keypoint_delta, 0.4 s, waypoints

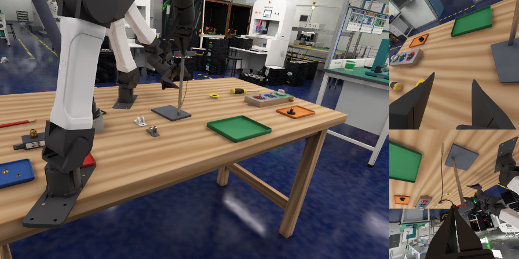R -25 100 809, 11 74 66, -98 -2 20, 3. L -27 254 1079, 78 51 -36, -62 57 -54, 75. Camera 353, 4 41 91, 100 -9 0

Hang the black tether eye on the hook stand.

R499505501496500501504500499
